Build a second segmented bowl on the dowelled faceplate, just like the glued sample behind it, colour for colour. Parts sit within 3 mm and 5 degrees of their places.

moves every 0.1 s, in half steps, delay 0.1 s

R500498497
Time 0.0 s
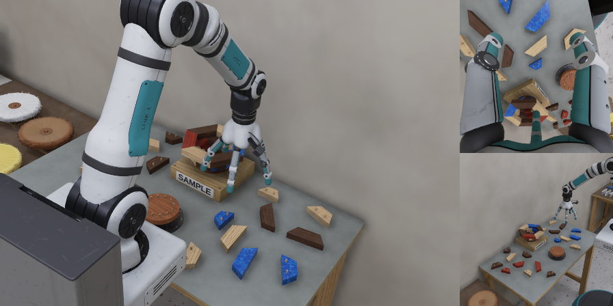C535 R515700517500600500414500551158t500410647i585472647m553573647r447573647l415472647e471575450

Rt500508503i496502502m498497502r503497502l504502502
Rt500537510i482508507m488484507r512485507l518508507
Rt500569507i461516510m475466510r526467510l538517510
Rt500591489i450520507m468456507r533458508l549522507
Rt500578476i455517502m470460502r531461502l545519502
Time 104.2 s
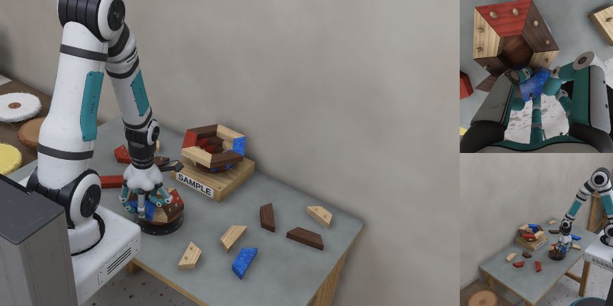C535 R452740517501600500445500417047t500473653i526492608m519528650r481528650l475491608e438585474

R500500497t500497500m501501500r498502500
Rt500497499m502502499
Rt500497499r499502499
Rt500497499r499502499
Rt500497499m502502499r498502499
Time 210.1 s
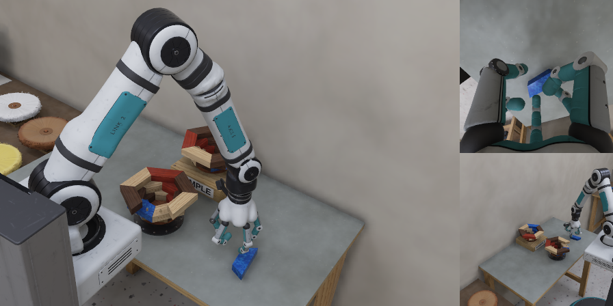C535 R516745495500600500591500460057t500463647i526492608m522530647r478530647l475491608e471595467

hold
hold
B500499500
B499491500
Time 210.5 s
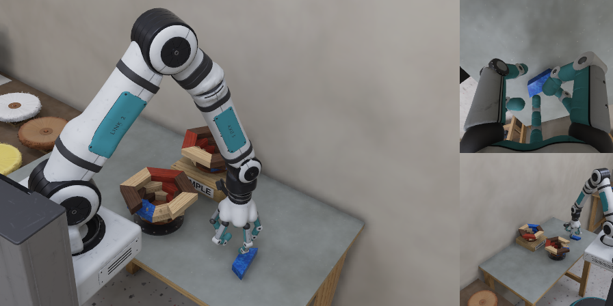C535 R516745495500600500591500460057t500463647i526492608m522530647r478530647l475491608e471595467

B499479500
B499472500
B499477500
B499489500
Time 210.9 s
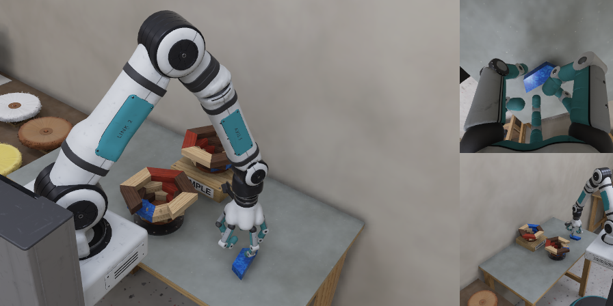C535 R522745491500600500591500460057t500463647i526492608m522530647r478530647l475491608e477595463

hold
hold
hold
hold
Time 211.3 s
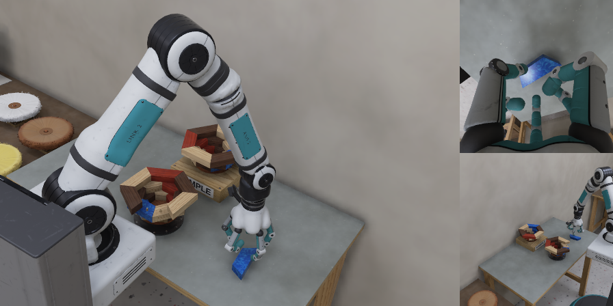C535 R524745490500600500591500460057t500463647i526492608m522530647r478530647l475491608e479595462

hold
hold
hold
R499512498
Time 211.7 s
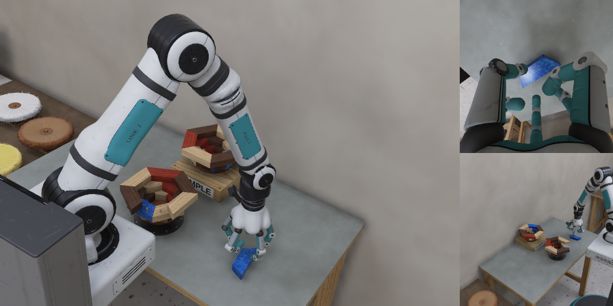C535 R524745489500600500591500460057t500463647i526492608m522530647r478530647l475491608e479595462

R499528498
R499540498
R497542500
R497540500
